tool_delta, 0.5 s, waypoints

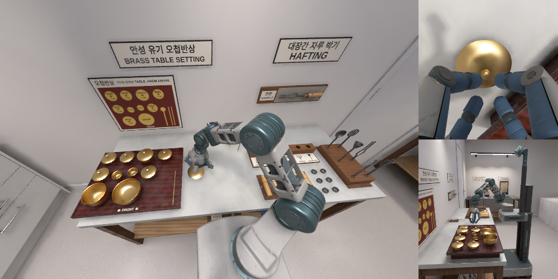R -81 701 460, -22 97 8, -97 -23 8, 30, tips 0 -25 157, 25 0 157, 0 25 157, -24 0 157. Base. Camera 780, 0 72 69, 100 0 0

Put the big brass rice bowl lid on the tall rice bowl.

R502491536500500500493t500504500i496500500m500496500r504500500 B500500500
